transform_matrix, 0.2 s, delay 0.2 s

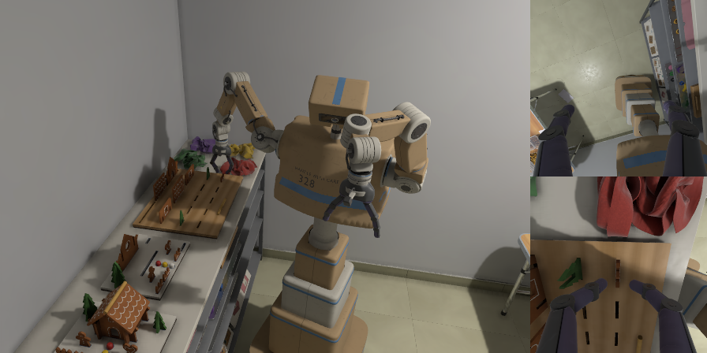R -140 -601 71, 1 0 -100, -29 96 0, 32, tips 0 -25 146, 0 23 146. L 397 187 401, 0 0 -100, 0 -100 0, 126, tips 0 75 146, 0 -74 147. Base. Camera 1320 380 1094, -76 -39 -51, -47 88 3
right matrix: -0.957 -0.289 0.006 -0.140 -0.289 0.957 0.001 -0.601 -0.006 -0.001 -1.000 0.071; gripper: 0.032; thumb: 0.000 -0.025 0.146; index: 0.000 0.023 0.146
left matrix: 1.000 0.000 -0.003 0.397 0.000 -1.000 0.001 0.187 -0.003 -0.001 -1.000 0.401; gripper: 0.126; thumb: 0.000 0.075 0.146; index: 0.000 -0.074 0.147
base: 0.000 0.000 0.000

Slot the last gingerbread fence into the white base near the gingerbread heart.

right matrix: -0.954 -0.300 0.001 -0.143 -0.300 0.954 0.001 -0.602 -0.001 0.001 -1.000 0.070
left matrix: 1.000 0.000 -0.002 0.398 0.000 -1.000 0.002 0.187 -0.002 -0.002 -1.000 0.400
